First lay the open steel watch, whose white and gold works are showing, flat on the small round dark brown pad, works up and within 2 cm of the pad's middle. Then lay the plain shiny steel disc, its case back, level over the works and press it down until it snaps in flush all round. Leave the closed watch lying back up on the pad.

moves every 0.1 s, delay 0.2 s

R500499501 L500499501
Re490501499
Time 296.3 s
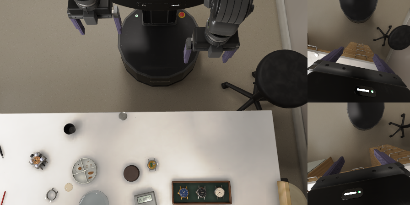C576 R455677353500600500600500502110e447598437 L538677329500600500600500502110e550604413

Re477503498
Re471505497
Re474506496
Re481505496
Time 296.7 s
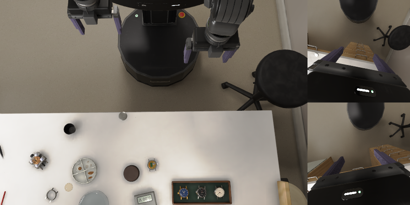C576 R455677353500600500600500502110e443599436 L538677329500600500600500502110e550604413

Re487504497
hold
Re493502498
hold
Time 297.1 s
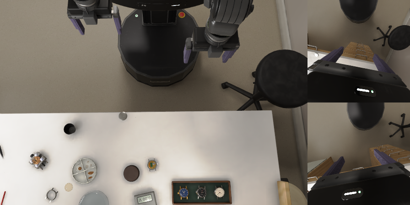C576 R455677353500600500600500503110e434601435 L538677329500600500600500502110e550604413

hold
Re496501499
hold
hold
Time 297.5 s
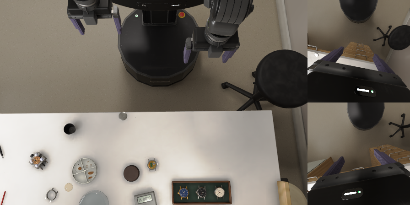C576 R454677353500600500600500502110e432601434 L538677329500600500600500502110e550604413

R500500501
hold
hold
Re496502499
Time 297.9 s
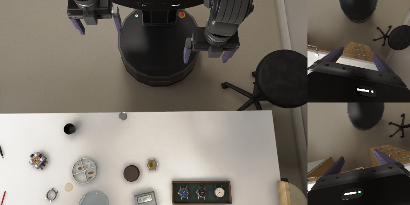C576 R455677353500600500600500502110e432601434 L538677329500600500600500502110e550604413

R502500496499499500460 L499501498498502501460
R508503483497498499460 L493506490494506503460
R512508471495497499460 L489509483491510505460
R515510463493496498500e501504475 L489509482490512506500
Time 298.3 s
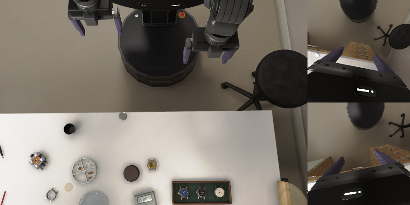C576 R455677351500600499600500504110e431602433 L537678328499600498600501500110e551604413

R517509460491495498460 L489508484489512507460
R518508460490495498460 L490507486489512507460
R516509459489494497468 L491506487489512506460
R517509459488493496500 L490506487489512506460
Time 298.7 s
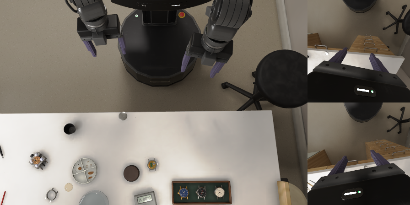C576 R462682334503599489599498510081e431604422 L532682320488598484598509481079e554604413

R517509459488494497500 L491506488489512507460
R517509459488494497500 L491506488489512507460
R517509459488493496500 L491506488489512507460
R516509460488493496500 L491506489489512506462
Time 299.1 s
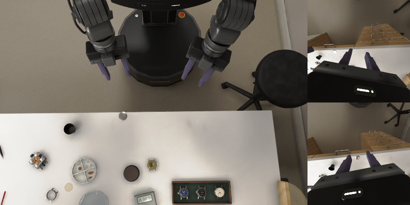C576 R470686316510596474598495520054e432607412 L528685313475592472591513461043e559603414

R516508460487493497500 L492506489490512506500
R516508460487493497500 L492505489490512507500
R516508460487493496500 L492506489489512507500
R516508460487493496500 L492507489489512506500
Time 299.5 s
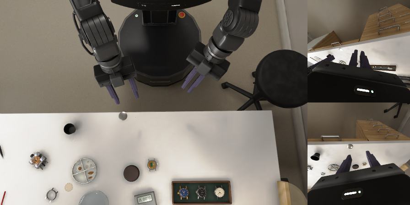C576 R477691298518590460595495531054e433612403 L524688308460584464581513443007e563605413

R515509460488493497500 L492506488489512506500
R515509459489494497500 L491506487489512507500
R516509459489494496500 L491507486489512507500
R516509459489494497500 L490508486489512506500
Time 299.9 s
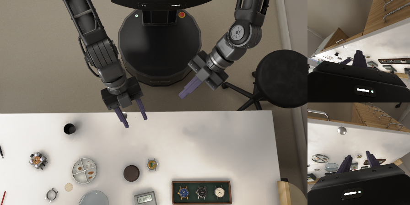C576 R485696279527581448591496542054e434619392 L521692302446573459567509427000e568608408

R515509459490495497500 L490509486490512506500
R515510460491496497500 L491508486491510505500
R514513462493497498500 L493506489493507504500
R512515467
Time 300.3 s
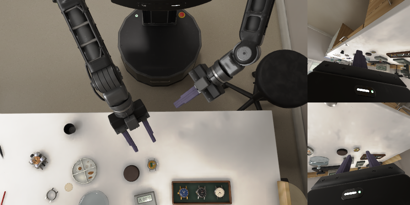C576 R492701261536572440587499550054e436631380 L516696295432562460552502415000e572615399

R509516475498500499500
R506515484
R503511490 L499499501
R501504495
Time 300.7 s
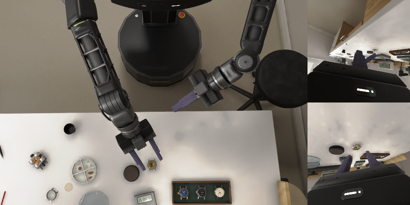C576 R497709248538569438585500552054e444647370 L515697293429558460549500413000e574618395

R500500500
hold
hold
hold
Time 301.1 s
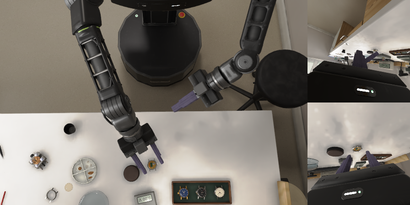C576 R498711246538568438585500552054e446652368 L515697293429558460549500413000e574618395

hold
R499498501 L500499502
R499497502
R500498502
